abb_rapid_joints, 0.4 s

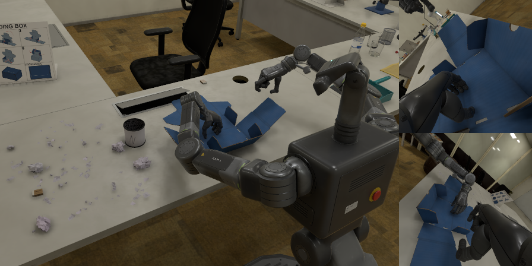R joints 87 47 -59 81 111 -73 -42, 575 -184 189, 6 20 -98, 28 94 21, 29, tips 16 17 107, 16 78 108, 6 44 74, -10 40 67, -21 39 60. L joints 78 17 -62 55 92 -74 -58, 615 49 17, 1 0 -100, -5 100 0, 44, tips 15 -17 124, 21 -76 125, 4 -77 125, -13 -78 122, -28 -79 109. Torso joints 179. Base. Camera -370 760 963, 66 -43 -61, -51 -86 6
T_ROB_R: MoveAbsJ [87.4,47.0,-59.5,81.5,110.7,-72.7,-42.2], vmax, fine, tool0;
T_ROB_R: g_MoveTo 29.1;
T_ROB_R: Set_thumb [16.0,16.6,106.7];
T_ROB_R: Set_index [15.9,77.7,107.9];
T_ROB_R: Set_middle [6.3,43.7,74.0];
T_ROB_R: Set_ring [-10.0,40.1,66.6];
T_ROB_R: Set_little [-21.1,38.9,59.6];
T_ROB_L: MoveAbsJ [78.5,16.8,-61.6,55.3,91.8,-74.1,-58.3], vmax, fine, tool0;
T_ROB_L: g_MoveTo 44.5;
T_ROB_L: Set_thumb [15.0,-17.1,124.3];
T_ROB_L: Set_index [20.9,-76.4,125.4];
T_ROB_L: Set_middle [4.0,-76.8,125.0];
T_ROB_L: Set_ring [-12.8,-77.5,122.0];
T_ROB_L: Set_little [-27.6,-79.2,109.3];
Set_torso [179.3];
Set_base [0.0,0.0,0.0];

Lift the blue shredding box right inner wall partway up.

T_ROB_R: MoveAbsJ [87.6,46.9,-59.4,81.3,110.7,-72.8,-42.2], vmax, fine, tool0;
T_ROB_R: g_MoveTo 57.9;
T_ROB_R: Set_thumb [15.3,-5.8,123.9];
T_ROB_R: Set_index [15.5,100.0,124.8];
T_ROB_R: Set_middle [6.3,43.7,74.1];
T_ROB_R: Set_ring [-10.2,40.0,66.2];
T_ROB_R: Set_little [-21.1,39.4,59.8];
T_ROB_L: MoveAbsJ [77.4,16.7,-61.9,54.9,91.6,-73.5,-59.0], vmax, fine, tool0;
T_ROB_L: g_MoveTo 42.4;
T_ROB_L: Set_thumb [16.1,-19.8,124.6];
T_ROB_L: Set_index [21.3,-77.6,125.9];
T_ROB_L: Set_middle [4.0,-76.9,125.0];
T_ROB_L: Set_ring [-12.8,-77.9,121.9];
T_ROB_L: Set_little [-27.6,-79.0,109.3];
Set_torso [178.5];
